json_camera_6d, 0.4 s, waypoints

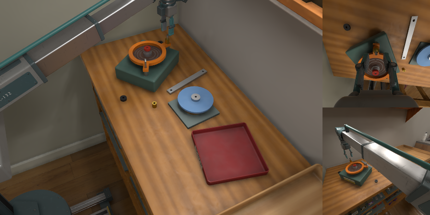R 29 -356 1288, 1 67 75, 63 58 -52, 38. Base. Camera 916, -1 -66 -75
{"arm": {"position": [0.029, -0.356, 1.288], "rotation": [0.778, -0.473, 0.413, 0.628, 0.577, -0.522], "gripper": 0.038}, "base": [0.000, 0.000, 0.000]}

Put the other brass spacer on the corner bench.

{"arm": {"position": [0.029, -0.326, 1.322], "rotation": [0.778, -0.474, 0.412, 0.628, 0.578, -0.521], "gripper": 0.038}, "base": [0.000, 0.000, 0.000]}
